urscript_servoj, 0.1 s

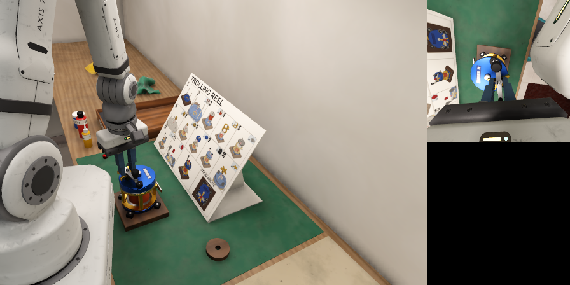R joints -62 23 146 -1 12 124, 199 266 952, 0 0 -100, -88 -48 0, 17. Torso joints 605. Base. Camera 241 -365 1450, 23 80 -55, 97 -23 7
servoj([-1.0896, 0.3937, 2.5457, -0.0119, 0.2013, 2.1707])
rq_move(215)
set_torso([0.605])
set_base([0.000, 0.000, 0.0000])

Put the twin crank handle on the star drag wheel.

servoj([-1.0905, 0.3969, 2.5459, -0.0154, 0.1977, 2.1750])
rq_move(196)
set_base([0.000, 0.000, 0.0001])
